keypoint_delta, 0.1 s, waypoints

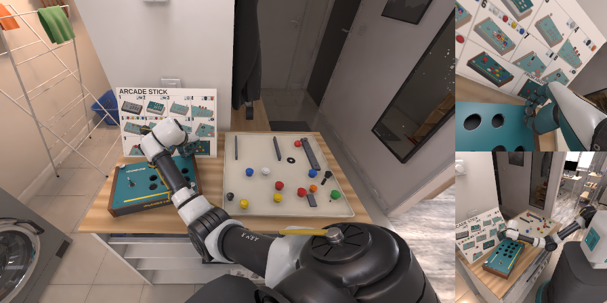R -158 535 547, 0 100 -1, 21 1 98, 18, tips 16 32 124, 24 64 126, 6 64 126, -10 41 58, -22 40 52. Base. Head -38 42. Camera 611, 1 69 73, 100 -2 0

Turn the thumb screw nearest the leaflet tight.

R502500500529499494470500505t500495500i499504500m500504499r500499506l501499503 B500500500 E503499
